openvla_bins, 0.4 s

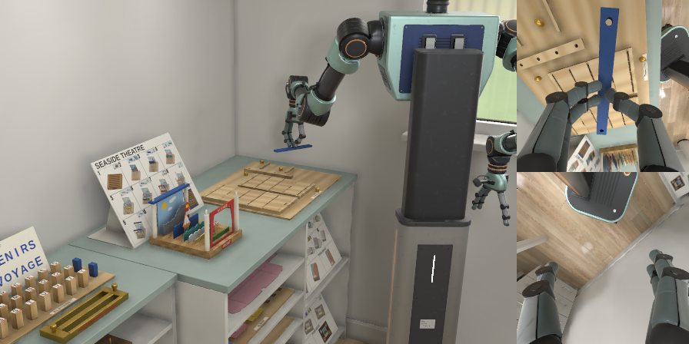R 780 138 2130, -1 95 32, -34 -30 89, 126, tips 0 -75 146, 12 74 147, -12 74 147. L 139 -112 2508, -6 96 26, 68 23 -70, 4, tips 0 11 144, 12 -10 145, -12 -10 145. Base. Camera 882, 0 -95 -32

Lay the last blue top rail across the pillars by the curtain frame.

128 128 128 128 128 128 255 128 128 128 128 128 128 128 128 128 128 128 128 130 128 128 0 128 128 128 128 128 128 128 128 128 122 128 169
